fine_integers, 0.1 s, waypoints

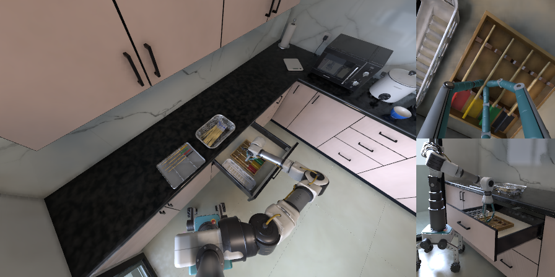R 525 -410 27, 0 0 -100, 62 -78 0, 4, tips 0 -10 199, 5 5 198, -5 5 198. Base. Camera 124 -18 1161, 49 -5 -87, -12 -99 -1
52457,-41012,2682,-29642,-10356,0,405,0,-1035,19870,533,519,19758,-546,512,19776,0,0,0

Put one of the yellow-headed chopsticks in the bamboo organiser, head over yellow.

52461,-41035,2759,-29652,-10360,47,0,0,-787,19820,333,318,19708,-345,311,19726,-33,30,-1
